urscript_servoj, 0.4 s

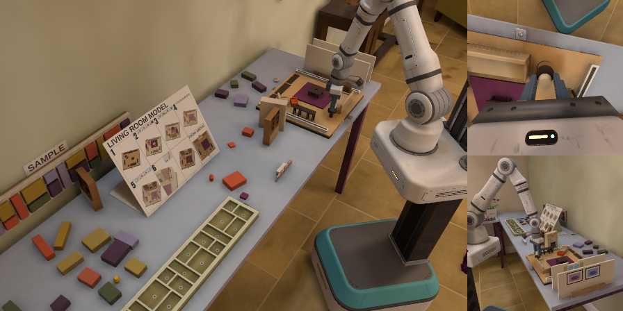R joints 69 36 127 0 17 -40, 205 -380 59, 0 0 -100, 48 88 0, 31. Torso joints 572. Base. Camera 887 983 1102, -13 -72 -68, -99 16 1
servoj([1.2050, 0.6262, 2.2252, -0.0029, 0.2912, -0.6985])
rq_move(182)
set_torso([0.572])
set_base([0.000, 0.000, 0.0000])

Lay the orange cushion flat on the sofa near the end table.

servoj([1.2049, 0.5956, 2.2307, -0.0034, 0.3155, -0.6980])
rq_move(167)
